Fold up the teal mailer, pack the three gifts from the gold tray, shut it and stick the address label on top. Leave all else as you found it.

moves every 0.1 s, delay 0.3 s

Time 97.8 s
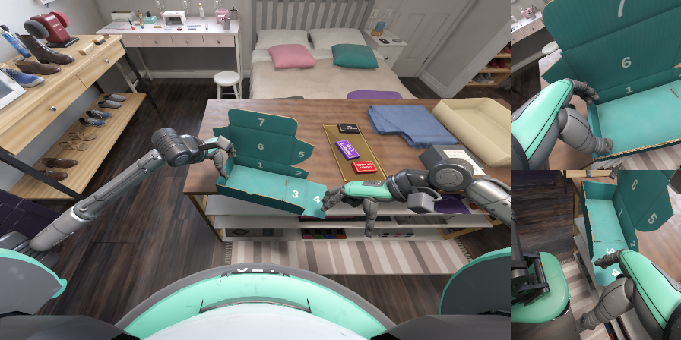C554 R561611290489592463432520570096t515488623i523602626m506606625r490540566l479539559e625558219 L482610334527596497489500401070t515496624i523411625m506410625r490460566l479461560e401582258 E500552

L511503500501500508500
hold
hold
hold
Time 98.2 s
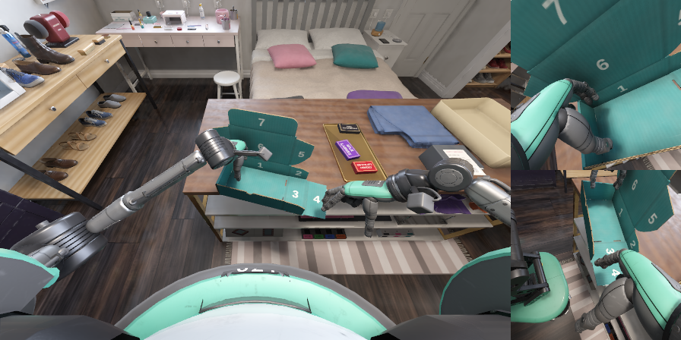C554 R561611290489592462432520570096t515488623i523602626m506606625r490540566l479539559e625558219 L491613335501600500489500401070t515496624i523411625m506410625r490460566l479461560e416586270 E500552

hold
R500500500 L500499500
L500499499
hold
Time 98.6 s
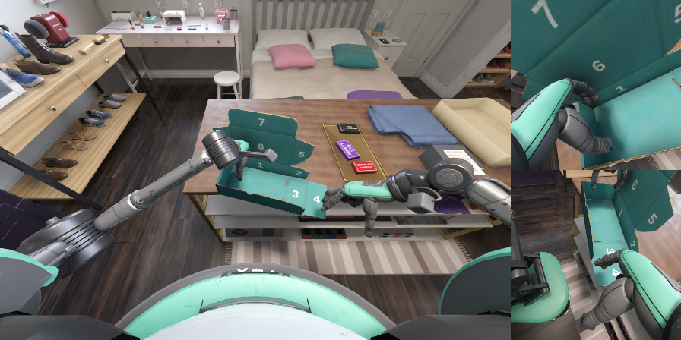C554 R561611290489592463432520570096t515488623i523602626m506606625r490540566l479539559e625558219 L491613335500600500489500401070t515496624i523411625m506410625r490460566l479461560e416586270 E500552

hold
hold
hold
Rt514508503i501509497m500503500
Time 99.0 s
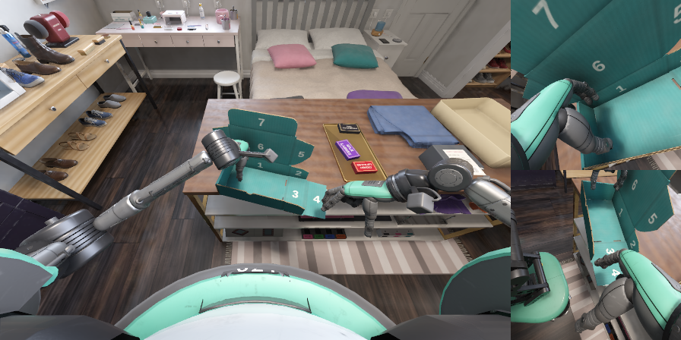C554 R561611290489592463432520570096t515488623i523602626m506606625r490540566l479539559e625558219 L491613334500600500489500401070t515496624i523411625m506410625r490460566l479461560e416586269 E500552

Rt544534499i502520491m500515498r500500515l499501503
Rt559565483i503533480m499529492r497520544l497505526
Rt545586462i502532477m498538482r492569550l489535544
Rt502587452i502525477m498527484r493601518l485573530
Rt481558465i501512487m499514489r496582493l484578502
